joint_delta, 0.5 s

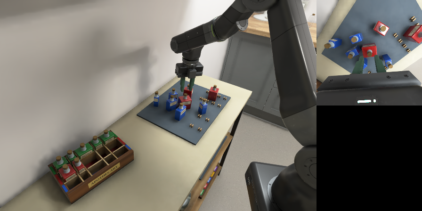R joints 45 48 74 0 59 22, 414 -449 122, 0 0 -100, -92 -38 0, 30. Torso joints 470. Base. Camera 432 375 638, 10 -79 -61, -99 -16 4

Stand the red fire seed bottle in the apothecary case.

R501507501500493499500 B500500500
